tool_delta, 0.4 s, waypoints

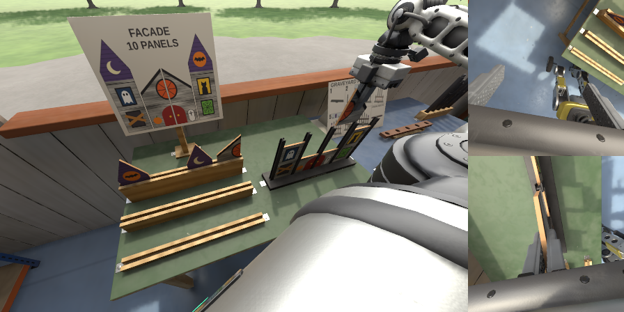R 372 243 438, 0 100 0, 31 0 -95, 5. L -481 -10 11, 0 100 0, 80 0 60, 110. Base. Head -37 47. Camera 550, 0 73 68, 100 0 0

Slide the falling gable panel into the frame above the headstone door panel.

R500500576500500500495 B500500500
